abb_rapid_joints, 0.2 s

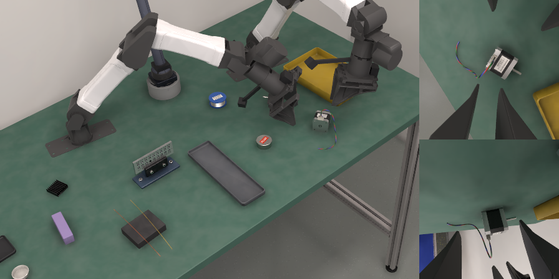R joints 61 45 69 19 95 9, 362 225 51, 43 60 -67, -77 63 7, 75. L joints -11 31 70 81 79 49, 433 308 109, -1 -19 -98, -87 49 -9, 26. Camera 1471 -548 1190, -67 31 -67, 48 87 -8
T_ROB_R: MoveAbsJ [60.7,45.0,68.6,19.0,94.7,9.4], vmax, fine, tool0;
T_ROB_R: g_MoveTo 75.0;
T_ROB_L: MoveAbsJ [-11.1,30.8,70.5,81.3,79.4,48.9], vmax, fine, tool0;
T_ROB_L: g_MoveTo 26.0;

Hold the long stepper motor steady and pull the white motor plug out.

T_ROB_R: MoveAbsJ [60.7,45.1,68.4,19.0,94.7,9.1], vmax, fine, tool0;
T_ROB_L: MoveAbsJ [-11.1,31.0,70.3,81.4,79.4,48.9], vmax, fine, tool0;
